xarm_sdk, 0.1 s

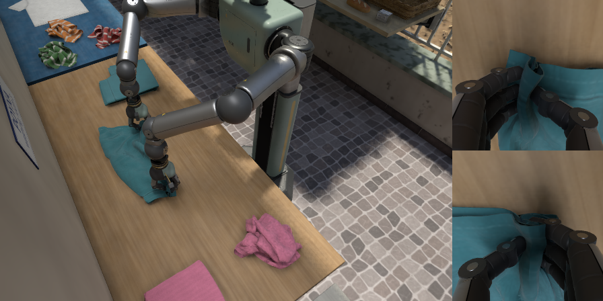R 556 -159 860, 0 1 -100, -94 35 1, 2, tips 0 -9 143, 23 9 146, 0 11 147, -23 10 146. L 612 188 861, 1 0 -100, 99 -15 1, 7, tips 0 10 143, 23 -13 147, 0 -14 147, -23 -12 147. Base. Camera 794 883 1898, -35 -53 -77, -83 56 -1
right.set_servo_cartesian([555.6, -158.5, 859.7, 179.6, 0.3, -110.5])
right.set_gripper_position(16)
right.move_thumb(0.0, -9.2, 143.3)
right.move_index(23.0, 9.4, 146.3)
right.move_middle(0.0, 10.9, 147.3)
right.move_ring(-23.0, 9.8, 146.3)
left.set_servo_cartesian([611.8, 188.2, 861.4, 179.7, -0.2, 81.3])
left.set_gripper_position(45)
left.move_thumb(0.0, 10.3, 143.4)
left.move_index(23.0, -13.3, 147.2)
left.move_middle(0.0, -14.1, 147.1)
left.move_ring(-23.0, -12.0, 147.2)
base.move(0.0, 0.0, 0.0)

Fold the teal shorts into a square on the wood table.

right.set_servo_cartesian([555.5, -159.1, 855.7, 179.5, 0.1, -110.6])
right.set_gripper_position(0)
right.move_thumb(0.0, 4.0, 137.2)
right.move_index(23.0, 11.6, 147.0)
right.move_middle(0.0, -2.7, 139.6)
right.move_ring(-23.0, 11.1, 147.0)
left.set_servo_cartesian([609.3, 189.4, 855.7, 180.3, -0.2, 81.3])
left.set_gripper_position(0)
left.move_thumb(0.0, -4.2, 137.5)
left.move_index(23.0, -11.4, 147.0)
left.move_middle(0.0, 3.1, 139.0)
left.move_ring(-23.0, -11.1, 147.4)
base.move(-0.1, 0.0, 0.0)
